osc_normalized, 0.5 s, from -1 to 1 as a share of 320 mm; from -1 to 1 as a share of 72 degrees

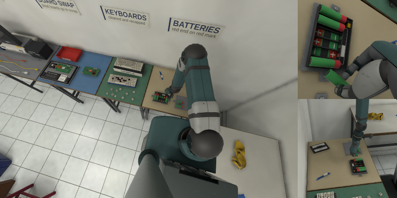R 454 100 61, -6 -44 -90, 57 72 -39, 4, tips 15 32 124, 16 58 125, 6 44 63. Camera -5 187 1040, 36 9 -93, 25 -97 0

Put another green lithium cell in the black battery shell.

[-0.064, 0.156, -0.045, -0.113, 0.164, 0.402, 1.00, 0.000, 0.000, 0.000, 0.000, 0.000, 0.000, 0.000, 0.000, 0.000]
